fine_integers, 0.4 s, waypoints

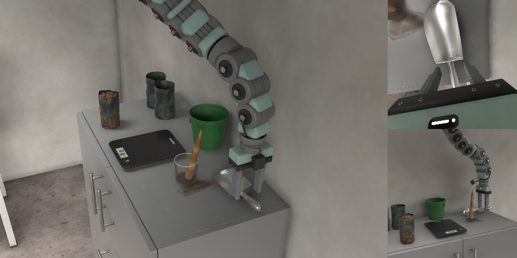R 540 175 44, -1 -1 -100, -5 100 -1, 60. Camera 1410 -416 850, -78 38 -51, 43 90 2
54000,17465,4359,744,-31325,123,5960

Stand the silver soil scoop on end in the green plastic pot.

54018,17368,1778,697,-31393,-32,1960
